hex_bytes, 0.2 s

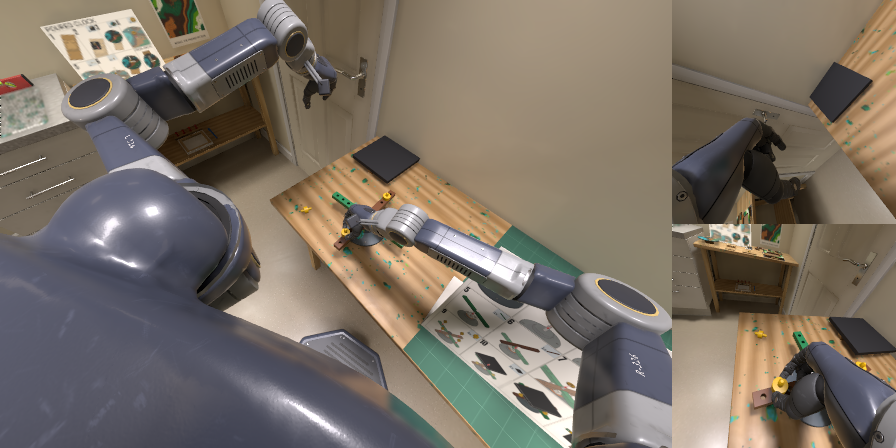R 32 572 338, -38 92 -7, -18 0 98, 9, tips 15 31 124, 15 65 125, 7 45 63, -10 43 56, -22 42 51. L -53 343 629, -27 91 33, -76 1 -65, 30, tips 15 -16 124, 15 -77 125, 6 -44 74, -10 -40 66, -21 -39 60. Base. Head 34 57. Camera 677, 0 84 54, 100 0 0

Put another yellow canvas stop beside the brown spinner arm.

7ED7F6814800800800FFF800800800800800800800800800800800800800800800800800800800800800B0A800800800800800800800800800800800800800800800800800800800800
